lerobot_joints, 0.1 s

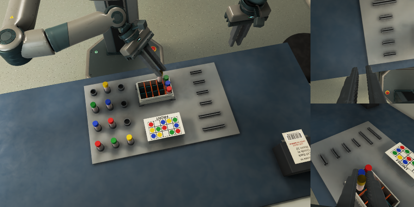R joints 89 9 -89 121 -131 69 66, 517 202 930, 42 57 -70, 80 -60 0, 19. L joints 130 76 -111 113 106 -103 45, 461 479 1013, -1 0 -100, 14 -99 0, 17. Torso joints 598. Base. Camera 1053 152 1791, -42 2 -91, 6 100 0
{"right_j1.pos": 88.8, "right_j2.pos": 8.7, "right_j3.pos": -88.7, "right_j4.pos": 120.6, "right_j5.pos": -131.0, "right_j6.pos": 69.4, "right_j7.pos": 65.6, "right_grip.pos": 15, "left_j1.pos": 130.0, "left_j2.pos": 76.1, "left_j3.pos": -110.9, "left_j4.pos": 113.0, "left_j5.pos": 105.8, "left_j6.pos": -103.1, "left_j7.pos": 45.2, "left_grip.pos": 13, "t1.pos": 598.1, "forward.pos": 0.0, "left.pos": 0.0, "turn_left.pos": 0.0}

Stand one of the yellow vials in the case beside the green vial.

{"right_j1.pos": 88.6, "right_j2.pos": 8.7, "right_j3.pos": -88.9, "right_j4.pos": 120.7, "right_j5.pos": -131.2, "right_j6.pos": 69.3, "right_j7.pos": 65.6, "right_grip.pos": 0, "left_j1.pos": 130.0, "left_j2.pos": 76.1, "left_j3.pos": -110.9, "left_j4.pos": 113.1, "left_j5.pos": 105.8, "left_j6.pos": -103.1, "left_j7.pos": 45.2, "left_grip.pos": 13, "t1.pos": 598.1, "forward.pos": 0.0, "left.pos": 0.0, "turn_left.pos": 0.0}
